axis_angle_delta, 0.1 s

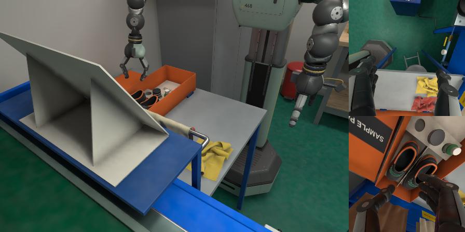R 620 -367 208, 25 1 -97, -59 79 -14, 52, tips 0 -35 145, 23 34 146, 0 34 147, -23 34 147. L 521 313 215, 0 -1 -100, 100 1 0, 126, tips 0 76 145, 23 -74 147, 0 -74 147, -23 -74 147. Base. Camera 1274 372 711, -62 -49 -61, -59 80 -5

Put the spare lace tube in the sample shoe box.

right position: 2.1 -0.1 0.4; rotation: 0.21 -0.24 -0.95 7.5; gripper: 5.1; thumb: 0.0 0.0 0.0; index: 0.0 0.0 0.1; middle: 0.0 0.0 0.1; ring: 0.0 -0.1 0.0
left position: 0.0 0.0 0.0; rotation: -0.92 0.38 -0.13 0.1
base: 0.0 0.0 0.0
